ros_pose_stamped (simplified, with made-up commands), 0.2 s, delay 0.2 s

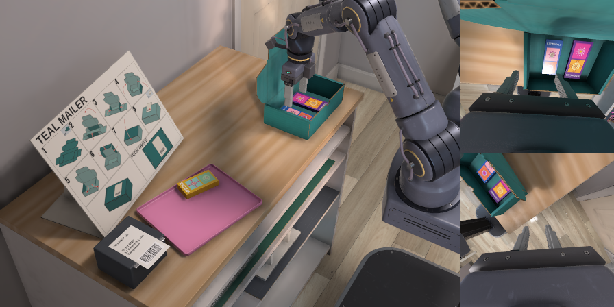R 578 -309 186, 0 25 -97, 86 -50 -12, 34. L 501 10 117, 0 0 -100, -1 -100 0, 76. Base. Camera -83 1233 1040, 42 -63 -65, -83 -55 0
right_pose: {position: {x: 0.5777, y: -0.3089, z: 0.1863}, orientation: {x: -0.862, y: -0.490, z: -0.064, w: 0.108}}
right_gripper: {position: 0.0337}
left_pose: {position: {x: 0.5012, y: 0.0102, z: 0.1166}, orientation: {x: 1.000, y: -0.005, z: 0.002, w: 0.001}}
left_gripper: {position: 0.0757}
base: {forward: 0.0000, left: 0.0000, turn_left: 0.000}

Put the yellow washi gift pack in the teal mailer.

right_pose: {position: {x: 0.5784, y: -0.3087, z: 0.1859}, orientation: {x: -0.862, y: -0.490, z: -0.063, w: 0.108}}
left_pose: {position: {x: 0.5124, y: 0.1394, z: 0.1083}, orientation: {x: 0.999, y: -0.040, z: -0.001, w: -0.002}}
left_gripper: {position: 0.1057}
base: {forward: 0.0001, left: 0.0000, turn_left: 0.000}
